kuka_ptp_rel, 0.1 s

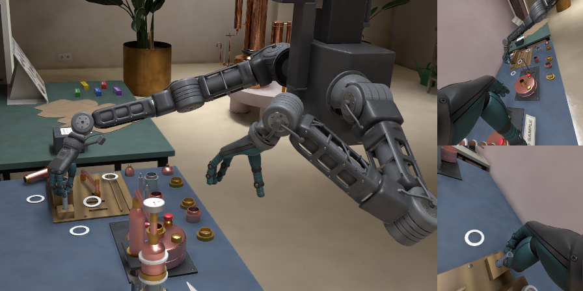R joints 62 23 -54 29 85 -52 -50, 734 -285 84, 0 0 -100, 77 64 0, 8, tips 15 35 125, 24 58 125, 6 58 125, -10 40 60. L joints 4 57 16 131 89 -91 -18, 390 300 332, 0 0 -100, -58 82 0, 96, tips 15 12 123, 21 -106 124, 4 -106 125, -13 -107 122. Torso joints 347. Base. Camera 839 1360 851, -33 -88 -35, -94 33 5

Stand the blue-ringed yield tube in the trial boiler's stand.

R: PTP_REL {A1 0.03, A2 0.70, A3 -0.12, A4 1.53, A5 -0.41, A6 -0.39, A7 1.19}
R: GRIP(0.0)
